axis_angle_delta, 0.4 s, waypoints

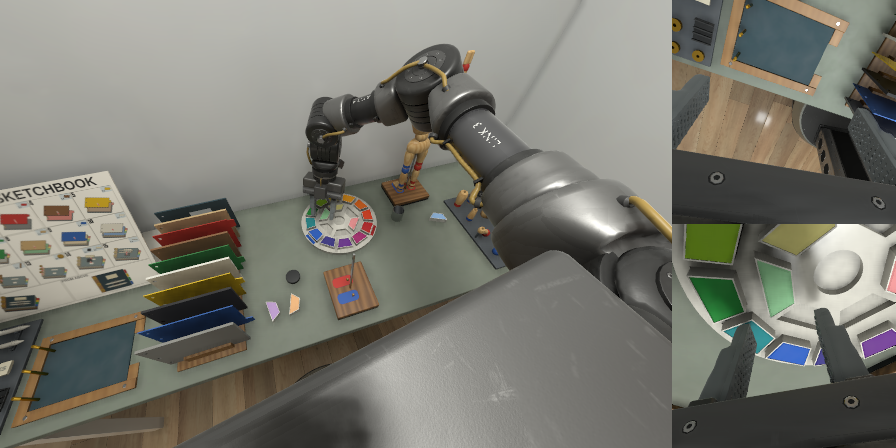R 571 -197 52, -20 18 -96, -64 -77 0, 47. L 456 439 310, 0 0 -100, 0 -100 0, 110. Base. Head -25 53. Camera 118 -32 638, 54 -25 -80, -42 -91 0

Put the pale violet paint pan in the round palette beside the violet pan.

right position: -6.9 7.2 1.3; rotation: -0.19 -0.35 0.92 25.6; gripper: 5.1
left position: 0.0 0.0 0.0
base: 0.0 0.0 0.0
head: 0.1 0.0
